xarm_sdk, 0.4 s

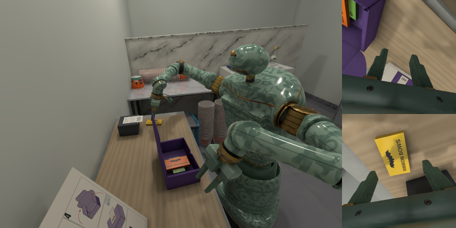R 554 -341 75, 22 -11 -97, 42 91 0, 83. L 558 250 113, 46 -19 -87, -7 97 -25, 41. Base. Camera 768 559 567, -30 -83 -47, -92 38 -6
right.set_servo_cartesian([553.8, -341.4, 74.7, -179.7, 14.3, 155.0])
right.set_gripper_position(641)
left.set_servo_cartesian([557.5, 249.5, 113.0, -163.8, 25.4, -168.8])
left.set_gripper_position(316)
base.move(0.0, 0.0, 0.0)

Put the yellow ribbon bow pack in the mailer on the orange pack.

right.set_servo_cartesian([558.1, -349.6, 27.0, -180.1, 14.6, 154.9])
right.set_gripper_position(606)
left.set_servo_cartesian([557.9, 249.4, 112.8, -163.8, 25.4, -168.8])
